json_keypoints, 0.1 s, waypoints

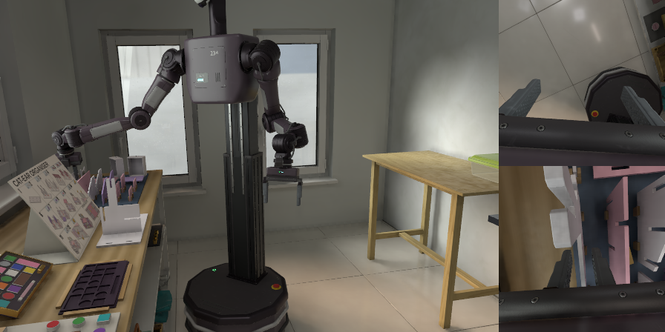R 355 -664 840, -21 -16 -96, -64 77 0, 26. L 245 369 833, 17 3 -99, 17 -99 0, 110. Base. Camera 1380 892 1251, -84 -49 -22, -49 87 -3
{"right": {"points": [379.8, -644.2, 955.7, 369.8, -681.8, 839.8, 340.4, -646.0, 840.0]}, "left": {"points": [225.1, 365.7, 951.3, 256.3, 305.4, 832.9, 234.0, 433.5, 833.2]}, "base": [0.0, 0.0, 0.000]}

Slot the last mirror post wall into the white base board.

{"right": {"points": [378.9, -644.9, 956.3, 370.0, -681.8, 840.1, 340.2, -646.4, 840.4]}, "left": {"points": [224.8, 365.9, 951.2, 256.0, 305.6, 832.8, 234.1, 433.8, 833.1]}, "base": [0.6, 0.3, 0.000]}
